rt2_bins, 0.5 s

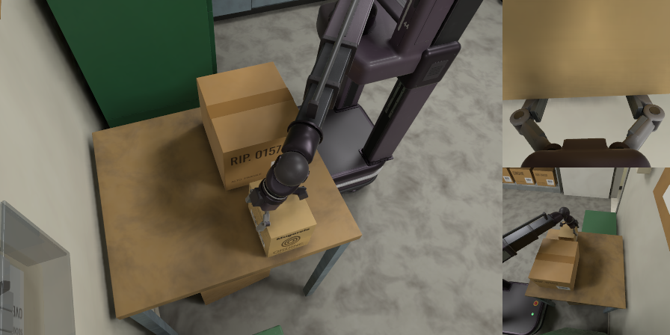R 594 548 122, 41 0 -91, 0 100 0, 70. Camera 737 892 935, -19 -50 -85, -95 32 2

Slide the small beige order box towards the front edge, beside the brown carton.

0 68 127 128 128 128 128 1
